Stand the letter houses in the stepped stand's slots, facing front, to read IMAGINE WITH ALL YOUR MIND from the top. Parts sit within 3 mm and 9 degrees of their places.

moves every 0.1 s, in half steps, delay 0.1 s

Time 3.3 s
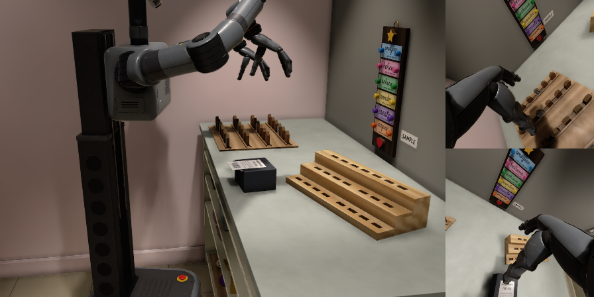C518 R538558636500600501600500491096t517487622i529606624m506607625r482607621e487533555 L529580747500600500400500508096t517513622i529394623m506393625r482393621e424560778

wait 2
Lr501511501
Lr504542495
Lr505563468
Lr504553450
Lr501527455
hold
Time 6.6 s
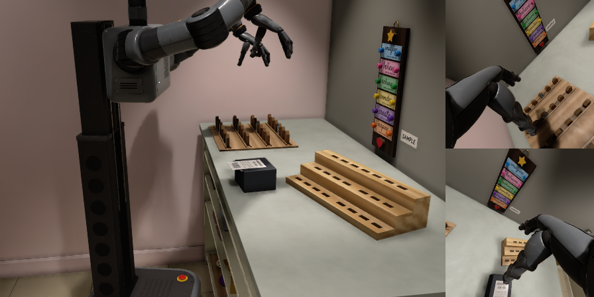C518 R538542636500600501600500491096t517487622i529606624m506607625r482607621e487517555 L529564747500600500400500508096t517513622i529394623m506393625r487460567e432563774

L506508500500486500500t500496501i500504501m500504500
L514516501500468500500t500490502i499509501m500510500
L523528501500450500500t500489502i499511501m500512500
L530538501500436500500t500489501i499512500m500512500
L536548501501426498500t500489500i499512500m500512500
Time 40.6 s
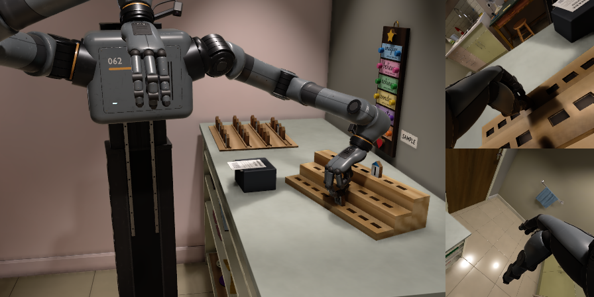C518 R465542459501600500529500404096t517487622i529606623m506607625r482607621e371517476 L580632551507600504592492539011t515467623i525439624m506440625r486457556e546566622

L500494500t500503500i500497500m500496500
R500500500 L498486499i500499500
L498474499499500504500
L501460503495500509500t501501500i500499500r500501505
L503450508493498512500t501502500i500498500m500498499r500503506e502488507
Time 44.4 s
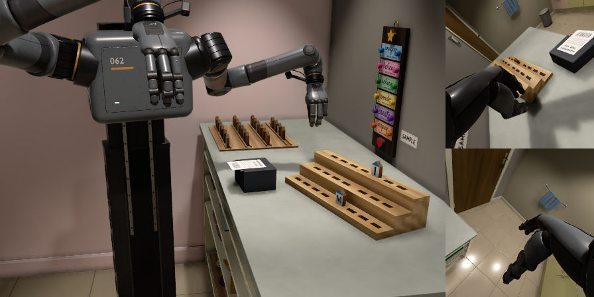C518 R471542464501600500534500406096t517487622i529606623m506607625r482607621e376517476 L575602641500600500490500600020t516471623i525435624m506435624r487460567e490569657

B493500516
B493500516
B493500517
B493500518
B493500518
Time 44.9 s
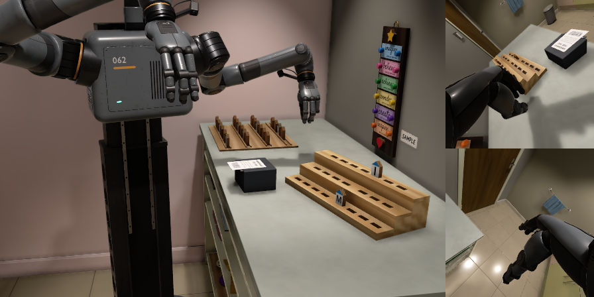C518 R477542470501600500540500408096t517487622i529606623m506607625r482607621e382517476 L570602653500600500484500599020t516471623i525435624m506435624r487460567e484569664

B493500518
B493500517
B493500517
B493500517
B493500516
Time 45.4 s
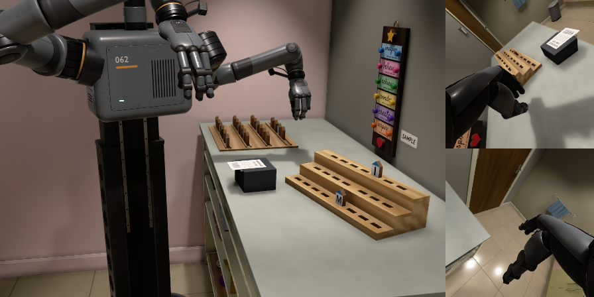C518 R483542477501600500546500411096t517487622i529606623m506607625r482607621e387517477 L564602666500600500478500597020t516471623i525435624m506435624r487460567e478569671

B493500515
B494500514
B495500513
B496500512
B496500510
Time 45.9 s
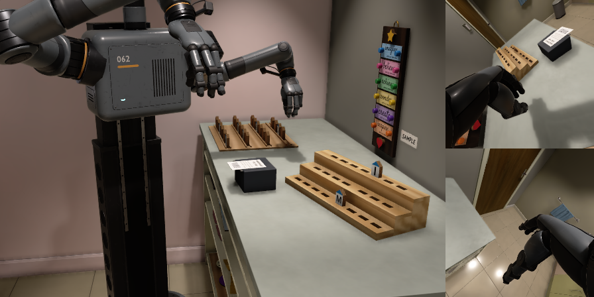C518 R488542483501600500550500414096t517487622i529606623m506607625r482607621e392517477 L558602675500600500473500596020t516471623i525435624m506435624r487460567e472569676

B496500508
B497500507
B498500505
B499500503
hold
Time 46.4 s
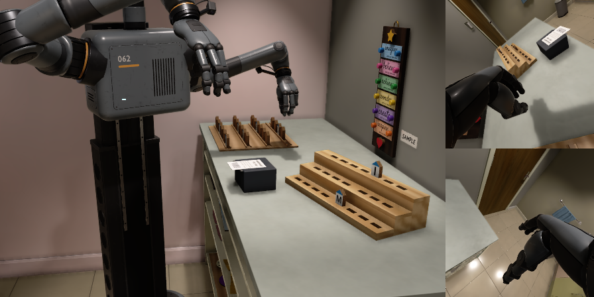C518 R490542486501600500552500415096t517487622i529606623m506607625r482607621e394517478 L556602680500600500470500596020t516471623i525435624m506435624r487460567e470569678

hold
hold
hold
hold
hold
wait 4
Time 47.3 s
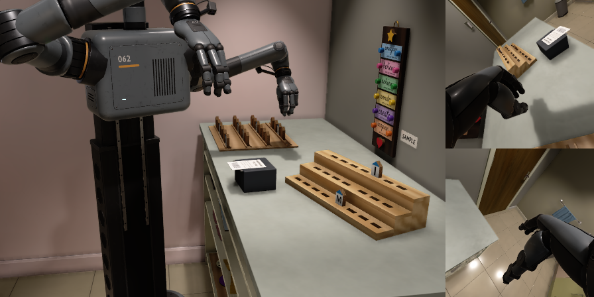C518 R489542485501600500552500415096t517487622i529606623m506607625r482607621e394517478 L556602679500600500471500596020t516471623i525435624m506435624r487460567e470569678

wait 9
L496506509500488500500e494518489
L492512520500474500500e487536478
L487520534500458500500e472534474
L483526543500448500500e466538467
L478530551500438500500e465546458
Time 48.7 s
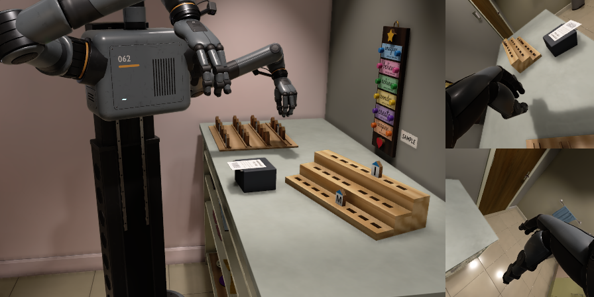C518 R490542485501600500552500415096t517487622i529606623m506607625r482607621e394517478 L554605685500600500450500586020t516471623i525435624m506435624r487460567e465576673

L476534555500430500500e461542457
L477534560500428500500
L477534560500428500500
L477536558502428501500
L477534558502430501500
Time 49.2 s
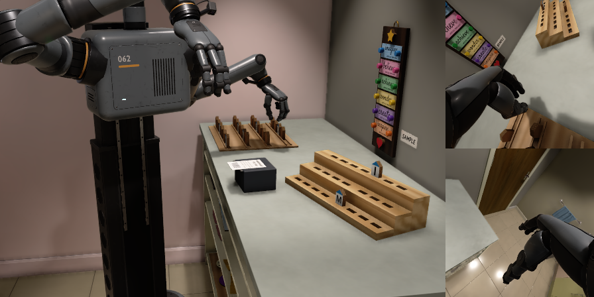C518 R489542485501600500552500415096t517487622i529606623m506607625r482607621e394517478 L548615700500600499408500538020t516471623i525435624m506435624r487460567e455585662

L480530550503436499500
L483526543501446498500e498534461
L488520532500460500500e516540463
L491514522502472501500e523536468
L498508512502484501500e519524478
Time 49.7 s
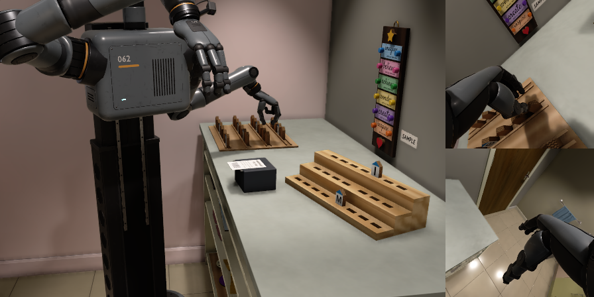C518 R489542485501600500552500415096t517487622i529606623m506607625r482607621e394517478 L543622712500600499401500490020t516471623i525435624m506435624r487460567e455593653

Le513514488
L499500502
hold
hold
hold
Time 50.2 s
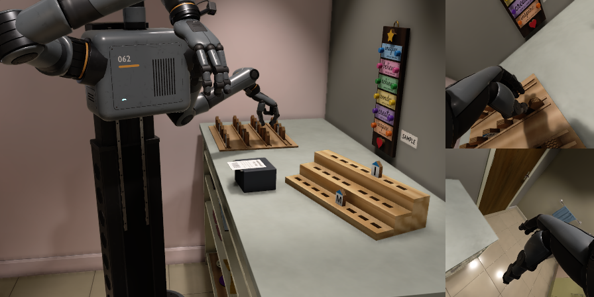C518 R489542485501600500552500415096t517487622i529606623m506607625r482607621e394517478 L543622713500600500401500485020t516471623i525435624m506435624r487460567e457595651

L501518492500498500500e512516481
L501536486e522532461
L501544481500498500500e526534456
L499542485t500498500i500502500m500502500e523528462
L498534493t500496500i500504500m500504500e520520471
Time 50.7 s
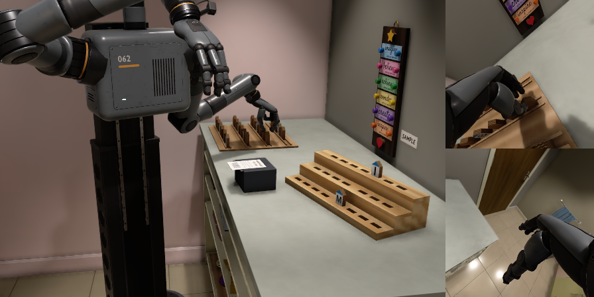C518 R490542485501600500552500415096t517487622i529606623m506607625r482607621e394517478 L543630709500600500401500484020t516471623i525435624m506435624r487460567e462601643

L501522498m500504500e515514482
L500510500t500496500i500504500m500504500e509506493
L500502500t500496500i500504500m500504500
Li500504500m500504500
Lt501500500i500501500m500500501
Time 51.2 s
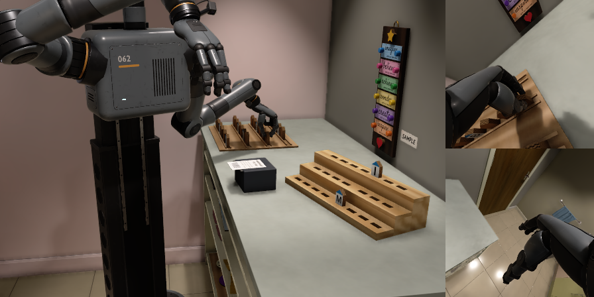C518 R489542485501600500552500415096t517487622i529606623m506607625r482607621e394517478 L543633709500600500401500484010t516467624i525440625m506441625r487460567e464603641

Lt501491497i500504498m500503498r500500499
L500498500t502481493i499508497m500508496r500500497
L502480494t503474490i499512496m500511494e511506494
L504462484500504500500t503476491i499512496r500500497e526512489
L510458457500526500500i499513495m500512494r500500497e539516483
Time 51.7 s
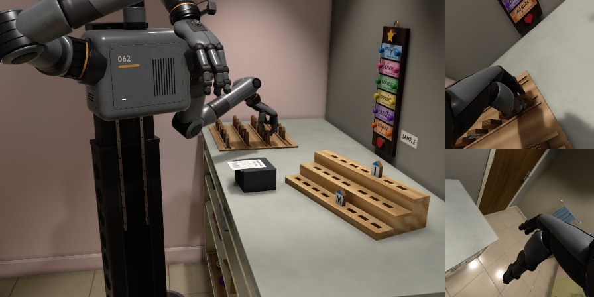C518 R489542486501600500552500415096t517487622i529606623m506607625r482607621e394517478 L544628707500600500401500487007t516464623i525441625m506441624r487460563e466604640

L519460430500552500500r500500497e536510490
L526464407500574500500r500500497e513498510
L528468395499586502500r500500497e498488527
L528472389499590502500e502486533
L530474389500590500500r500499497e496476548
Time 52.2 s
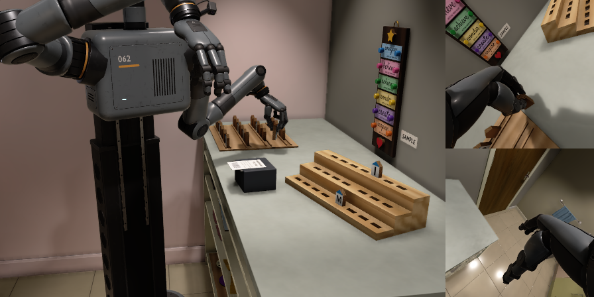C518 R489542485501600500552500415096t517487622i529606623m506607625r482607621e394517478 L550620684500600501412500548007t516464623i525441624m506441624r487460559e470604642

L533476388500588500500e486458574
L532478386497590501500e490440593
L528480384497590501500r500499499e511430599
L528482384497590501500e540436584
L528484384497588501500e567440569
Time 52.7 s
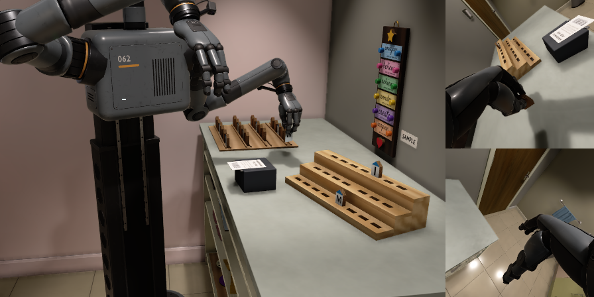C518 R489542486501600500552500415096t517487622i529606623m506607625r482607621e394517478 L558614654500600501475499597007t516464623i525441624m506441624r487458557e472589664

L531486383497588501500e591438559
L531486383497590501500e610442543
L530486385500590500500e625438527
L530488385503588499500e635426512
L526490388507584498500e640414494
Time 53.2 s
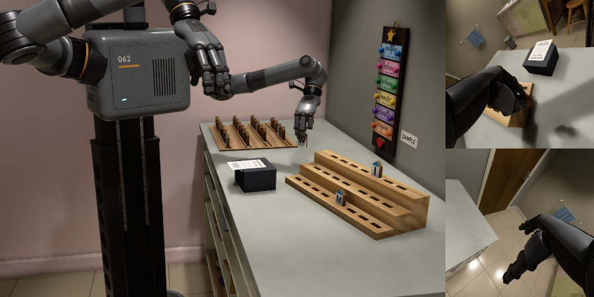C518 R490542486501600500552500415096t517487622i529606623m506607625r482607621e394517478 L567610623501600502555498584007t516464623i525441624m506441624r487458557e503572674

L522494399512574496500e625422476
L518496415512564492500e606432464
L514500437507548492500e578442466
L510502459505532493500e551460473
L504502478503518497500
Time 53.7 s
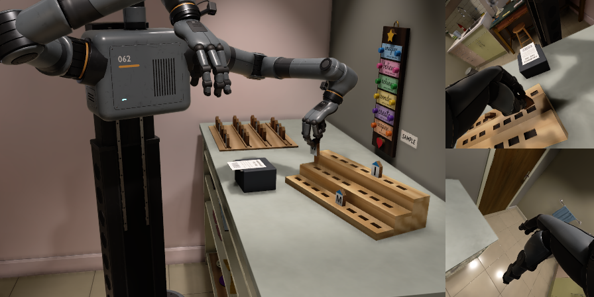C518 R490542485501600500552500415096t517487622i529606623m506607625r482607621e394517478 L572610603508599509589489544007t516464623i525441624m506441624r487458557e528555666

L501502492
hold
L500502500498500499500
hold
hold
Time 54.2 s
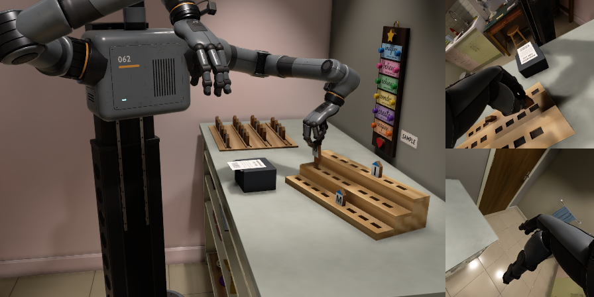C518 R490542485501600500552500415096t517487622i529606623m506607625r482607621e394517478 L572611602509599509591488541007t516464623i525441624m506441624r487458557e530555665

hold
L502526501510502491500
L503552499520502482500
L496550494522504476500
L491532490519504478500
L488520487512502485500
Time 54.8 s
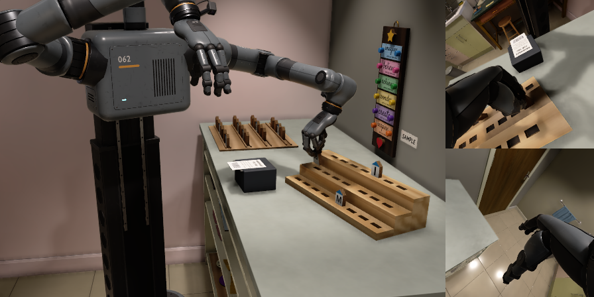C518 R490542485500600500552500415096t517487622i529606623m506607625r482607621e394517478 L572619602522595521589472536007t516464623i525441624m506441624r487458557e531552664

L491512486504500495500
L495508490497500501500
L500506496492500505500
L504504506482498512500
L509502514476498518500
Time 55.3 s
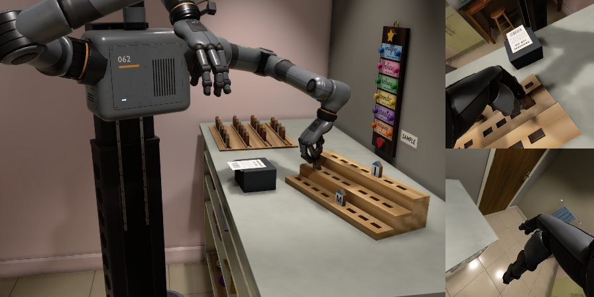C518 R490542485501600500552500415096t517487622i529606623m506607625r482607621e394517478 L571622599523595521588470536007t517464623i525441624m506441624r487458557e531554664

L512506518472498521500
L513510516476498523500
L509508510486500514500
hold
hold
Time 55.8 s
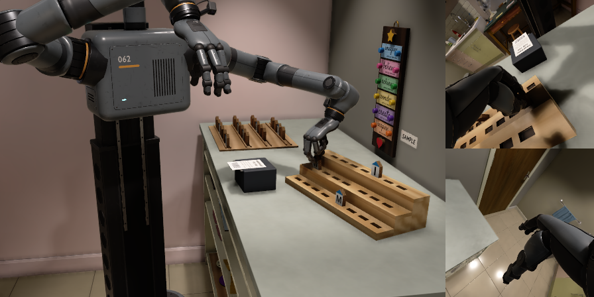C518 R490542485501600500552500415096t517487622i529606623m506607625r482607621e394518478 L573624602508600503591492541007t516464623i525441624m506441624r487458557e529559664

L498498499500500500500
hold
Lt502482493i499510496m500509496r500499500
Lt501494498i500503499m500503499r500499500
Lt500501500i500499500m500499500r500501500
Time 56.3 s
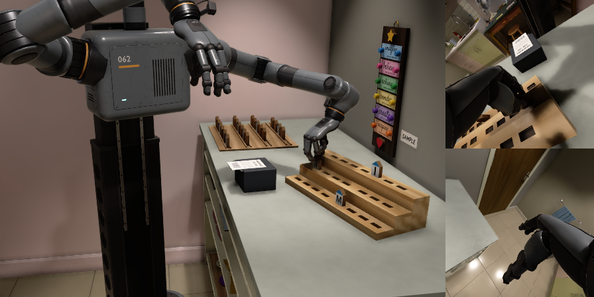C518 R490542485501600500552500415096t517487622i529606623m506607625r482607621e394518478 L573624602508600503591492541007t516465623i525441624m506441624r486457557e529559664

Lt500501500i500499500m500499500r500501500
Lt500501500i500498500m500498500
Lt500502500i500498500m500498500
Lt500503500i500497500m500497500
hold
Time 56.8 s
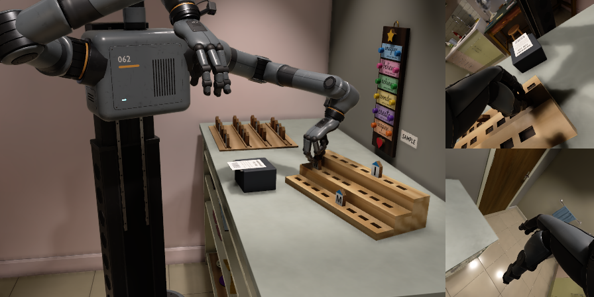C518 R490542485501600500552500415096t517487622i529606623m506607625r482607621e394517478 L573624602508600503591492541013t516467623i525438625m506438625r487458557e529559664

Lr500501504
Lr500501505
Lt501501500r500501505
Lr500501506
Lr500500505
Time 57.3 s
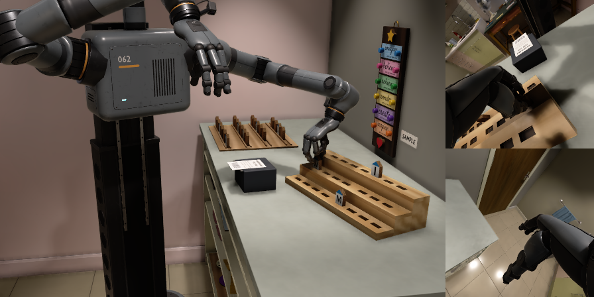C518 R490542485501600500552500415096t517487622i529606623m506607625r482607621e394518478 L573624602508600503591492541017t517470623i525436625m506436625r487459562e529559664

L498498499r500500504
L498494499
L498486499
L499476502499500504500e504486501
L501460503496500509500
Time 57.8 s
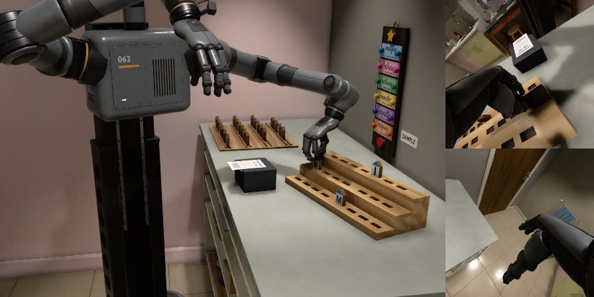C518 R490542485501600500552500415096t517487622i529606623m506607625r482607621e394517478 L573622602507600503591492541018t517470623i525436625m506436625r487460566e529558664

L502450507495496513500t500502500i500498500m500498500
L493458536496476509500
L482472574498454506500
L474484606499440502500
L471494619500432500500
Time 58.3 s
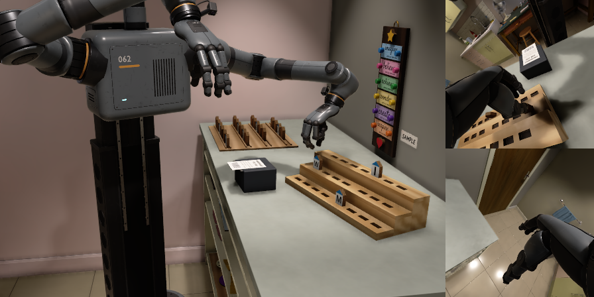C518 R490542485500600500552500415096t517487622i529606623m506607625r482607621e394517478 L570612612500600500579500561021t517472623i525434625m506434625r487460566e516558674

L471500624500430500500e370524546
L472504622500430500500e371546523
L471508619502430501500e378552504
L470510621502430501500e391554488
L470510621502430501500e403540484
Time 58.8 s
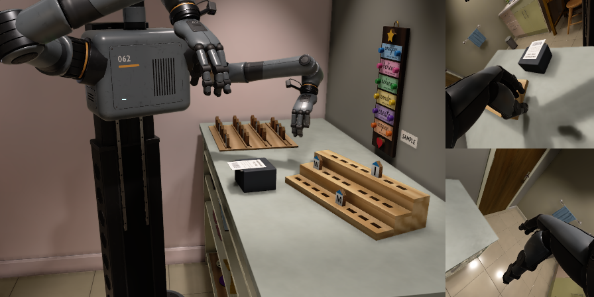C518 R490542485500600500552500415096t517487622i529606623m506607625r482607621e394517478 L562612645500600500526500597022t517472623i525434625m506434625r487460566e483569679

L468510621500430500500e418540474
L470510621500430500500e429532472
L470512621500430500500e446536468
L470512621502430501500e457528473
L471514619501430503500
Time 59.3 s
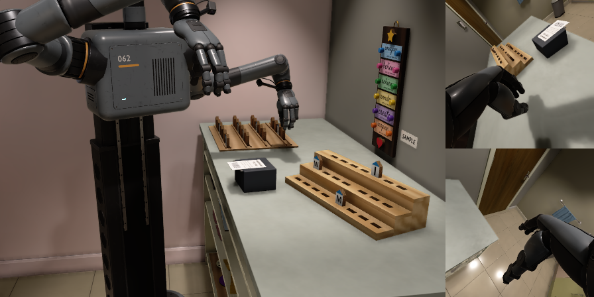C518 R489542485501600500552500415096t517487622i529606623m506607625r482607621e394517478 L554615678501600499461501592022t517472623i525434625m506434625r487460566e465579671

L472512620502430501500e472508485
L472512622501430498500e486520480
L470514621500430500500e493518484
L471516618502430501500
L475512619502430501500
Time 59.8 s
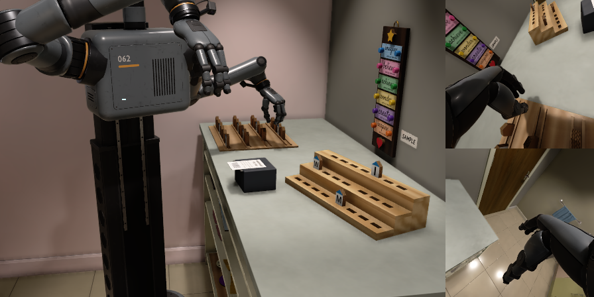C518 R489542485501600500552500415096t517487622i529606623m506607625r482607621e394518478 L545619711500600499413500549022t517472623i525434625m506434625r487460566e461582668

L475512619503432499500
L478512607503438499500
L481510592503448499500e524512499
L486506568502462501500e529514496
L493506545502474501500
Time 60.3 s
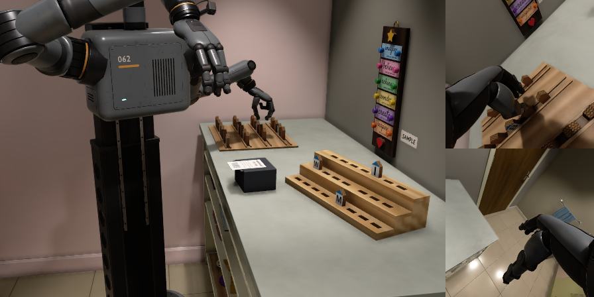C518 R489542486501600500552500415096t517487622i529606623m506607625r482607621e394517478 L538622739500600499400500494022t517472623i525434625m506434625r487460566e464582669

L501502524502486501500
L501500509502494501500
hold
hold
hold
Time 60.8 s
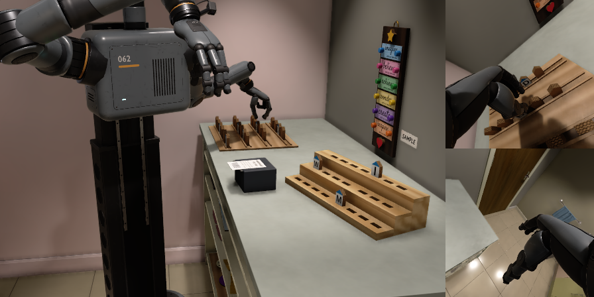C518 R489542485501600500552500415096t517487622i529606623m506607625r482607621e394517478 L537622744500600500401500485022t517472623i525434625m506434625r487460566e465582669

hold
hold
L502518490
L504536480
L504544478501498498500
L505542483t500498500i500503500m500503500
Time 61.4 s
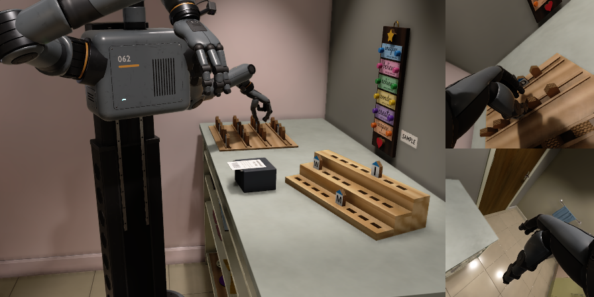C518 R489542485501600500552500415096t517487622i529606623m506607625r482607621e394517478 L538627741500600500401500485022t517472623i525434625m506434625r487460566e465585666

L502534490t500495500i500505500m500505500
L501520498m500505500
L500510500t500496500i500505500m500505500
Lt500496500i500505500m500505500
Li500505500m500505500
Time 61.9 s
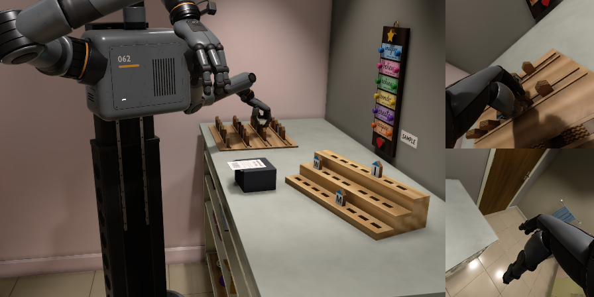C518 R489542485501600500552500415096t517487622i529606623m506607625r482607621e394517478 L539633739500600500401500484011t517468623i525440625m506441625r487460566e465587664

Lt500499500i500501500m500501500
Lt501490497i500505498m500504497r500500499
L500498500t502480493i499509496m500508495r500500497
L500480500t503474490i499512495m500512494
L501456498500504500500t503476490i499512495m500511495r500500497
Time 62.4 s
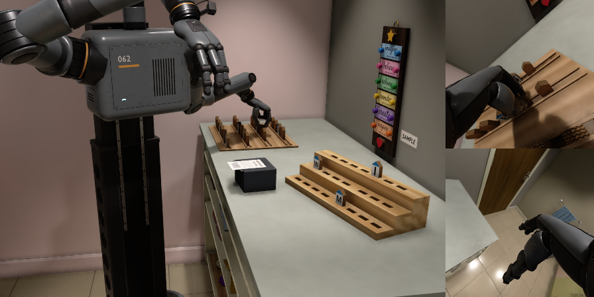C518 R490542485501600500552500415096t517487622i529606623m506607625r482607621e394517478 L539633739500600500401500484008t517466623i524442625m506442624r487460565e465587665

L505436491500528500500t503476490i499513495m500512495r500500497
L512426481500556500500
L522420466500574500500m500512494r500500497
L532422450499584502500
L541430434499588502500r500500497
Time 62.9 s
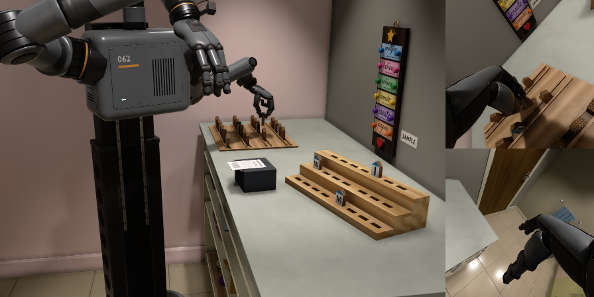C518 R489542485501600500552500415096t517487622i529606623m506607625r482607621e394517478 L542615734500600501404500526007t517465623i525442625m506442624r487460560e468576674

L546438419498588499500e552466527
L546448409498588499500e553476518
L546456398499588502500r500499499
L544464388499588502500
L541470383497584501500
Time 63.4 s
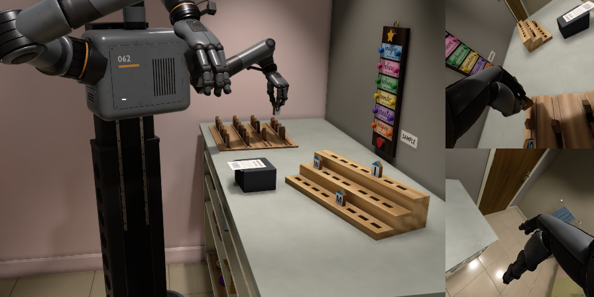C518 R489542485501600500552500415096t517487622i529606623m506607625r482607621e394517478 L554600710500600501453499588007t517465623i525442625m506442624r487459558e481569679

L536476379498582499500r500499499e535478509
L532484375500578500500e531478508
L524490372499572502500e533484504
L520494372497568501500e538486502
L513500372497564501500e536486501
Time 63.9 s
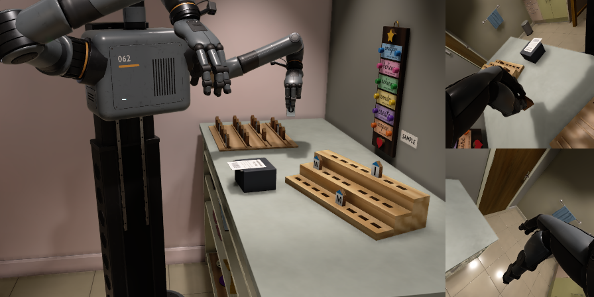C518 R489542485501600500552500415096t517487622i529606623m506607625r482607621e394517478 L563596678500600501522499598007t517465623i525442625m506442624r487458557e490565680

L511504371498558499500e541484499
L508508370498554499500e542472501
L505512371498550499500e549478495
L501516370498546499500e554494487
L501518371498542499500
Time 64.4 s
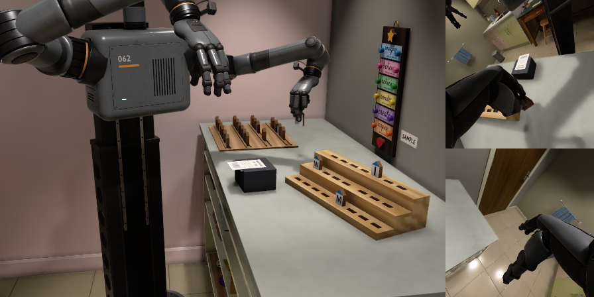C518 R489542485501600500552500415096t517487622i529606623m506607625r482607621e394517478 L565598644500600500567500574007t517465623i525442625m506442624r487458557e502560679

L500522373500536500500e565496476
L499526375500532500500e571474476
L497532376497528501500e572476470
L498536379498522499500
L500540380501518496500
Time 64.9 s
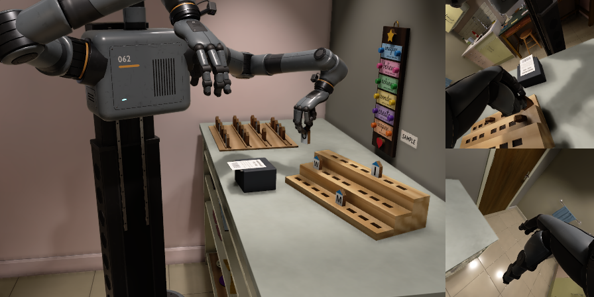C518 R489542485501600500552500415096t517487622i529606623m506607625r482607621e394517478 L565605610499600501587500550007t517465623i525442625m506442624r487458557e521557671

L503544383504514495500
L505546394505508491500
L506542412509504488500
L506534436507502488500
L506524457504500491500e527494470
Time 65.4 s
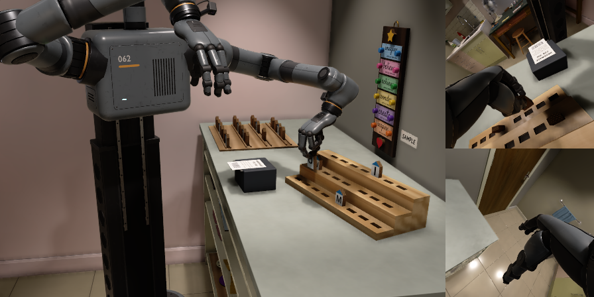C518 R490542485501600500552500415096t517487622i529606623m506607625r482607621e394517478 L566617583506600508591491541007t517465623i525442625m506442624r487458557e537556656

L502514477e513500484
L501506492501500498500e505502493
hold
hold
hold
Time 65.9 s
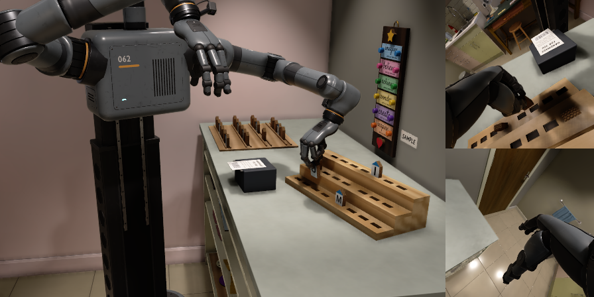C518 R490542485501600500552500415096t517487622i529606623m506607625r482607621e394517478 L567619579509599510591488541007t517465623i525442625m506442624r487458557e539556654

hold
hold
L499528502510502491500
L499552502519504484500
L497550497521504478500
L493534491519504478500
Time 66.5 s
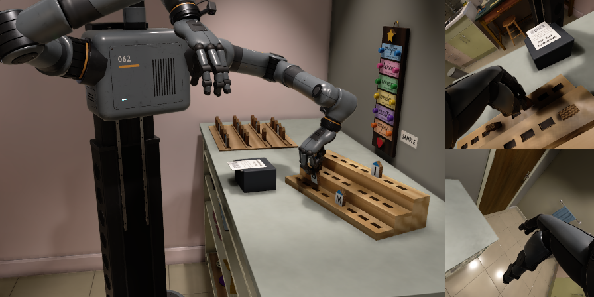C518 R490542485501600500552500415096t517487622i529606623m506607625r482607621e394517478 L567627579519596520590475537007t517465623i525442625m506442624r487458557e541556651

L490520487512502485500
L491510486
L494508489497500501500
L498506495493500506500
L504504506484498513500
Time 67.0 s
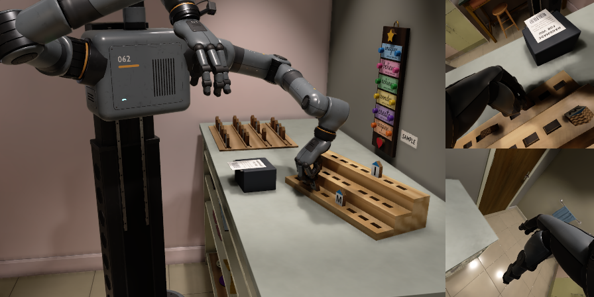C518 R489542485501600500552500415096t517487622i529606623m506607625r482607621e394517478 L565631577524594524589469534007t517465623i525442625m506443624r487458557e542558649

L511506515475496520500
L514508518472498523500
L514512518475498520500
L509508510484500513500
hold
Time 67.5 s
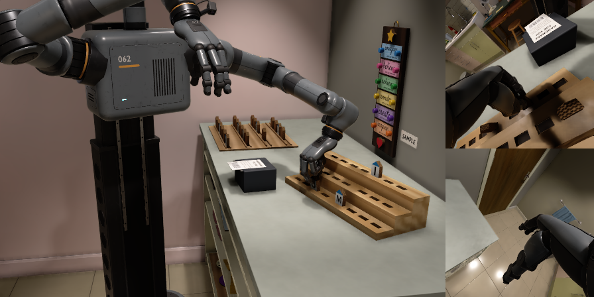C518 R490542486501600500552500415096t517487622i529606623m506607625r482607621e394517478 L567633580507600504591492540007t517465623i525442625m506442624r487458557e538561653

L500498500
hold
Lt502482494i499511496m500509496r500499500
Lt501494498i500504499m500503499r500499500
Lt500501500i500499500m500499500r500501500
